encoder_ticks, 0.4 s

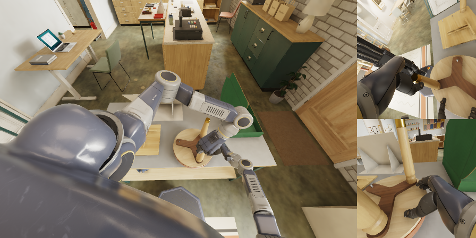R joints 33 18 -63 55 95 -36 -45, 480 30 77, -16 69 -70, 91 38 16, 84, tips 21 -1 125, 21 98 126, 4 98 125, -10 99 121, -28 99 105. L joints 7 79 -102 77 104 -104 -140, 375 54 259, 0 0 -100, 85 -52 0, 21, tips 18 -27 124, 24 -63 125, 6 -63 125, -10 -43 56, -21 -38 54. Torso joints 776. Base. Head 32 54. Camera 118 38 828, 49 31 -82, 53 -85 -1
2423,2255,1331,2678,3133,1637,1534,84,21,-1,125,21,98,126,4,98,125,-10,99,121,-28,99,105,2128,2945,885,2919,3236,866,458,21,18,-27,124,24,-63,125,6,-63,125,-10,-43,56,-21,-38,54,776,0,0,2048,2411,2661

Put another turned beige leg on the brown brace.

2416,2255,1333,2667,3139,1637,1526,86,15,-3,125,21,98,125,4,98,125,-12,98,122,-28,99,105,2283,2900,929,2956,3307,1013,797,31,17,-22,124,24,-70,125,6,-69,125,-10,-41,59,-21,-38,56,776,0,0,2048,2410,2661
